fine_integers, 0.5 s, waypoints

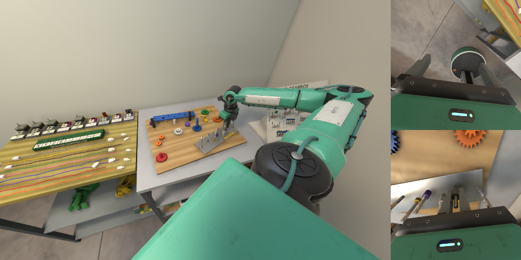R 379 -597 57, 0 0 -100, -12 -99 0, 14. L 534 299 267, 0 0 -100, 0 -100 0, 110. Base. Head -46 44. Camera 111 -60 581, 50 -51 -70, -72 -70 0
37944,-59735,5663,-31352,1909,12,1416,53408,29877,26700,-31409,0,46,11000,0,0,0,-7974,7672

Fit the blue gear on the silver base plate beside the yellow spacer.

37872,-59725,5817,-31345,1908,30,2416,53431,29882,26689,-31416,-1,32,11000,2,1,-3,-7967,7671
